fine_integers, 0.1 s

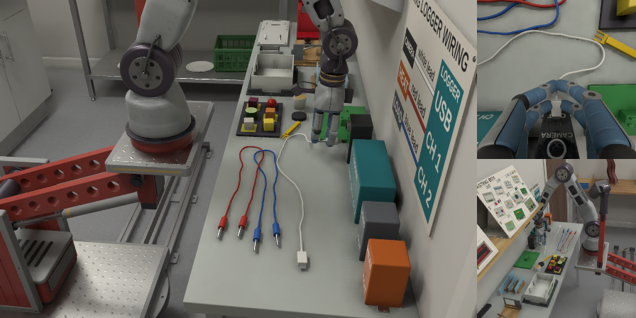R 698 11 54, -6 0 -100, 0 100 0, 0, tips 18 -3 146, 18 6 147, -18 13 145, -18 -14 145. Base. Camera 624 -989 644, -11 83 -55, 99 12 -2
69751,1093,5423,42,-30790,33,0,1837,-328,14635,1842,555,14711,-1842,1281,14509,-1842,-1427,14542,0,0,0

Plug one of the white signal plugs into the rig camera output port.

69862,1187,5186,4,-30807,-19,0,1845,2752,12492,1842,-3834,11146,-1842,-2763,11756,-1842,2725,11776,5,9,1
